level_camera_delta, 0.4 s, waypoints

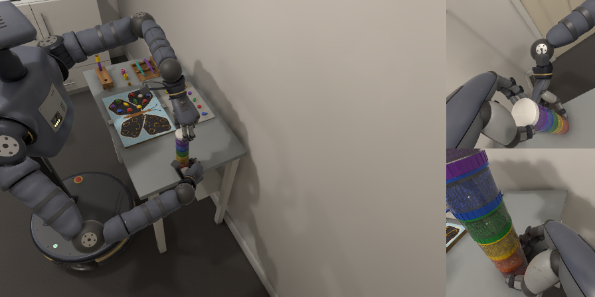R -44 1000 657, -46 65 61, 80 0 61, 40, tips 16 16 124, 24 73 125, 6 70 125, -10 43 56, -22 42 51. L -55 801 665, 0 100 1, -55 0 83, 41, tips 15 -18 124, 24 -74 125, 5 -74 125, -10 -42 56, -22 -41 51. Base. Camera 1021, 9 79 60, 99 -11 0

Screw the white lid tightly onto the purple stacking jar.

R501502503500461501485t502542485i497477492m500480492r500499500l500500500 L502502501500587501486t504459485i497523494m500521492r500500500l500500500 B500500500
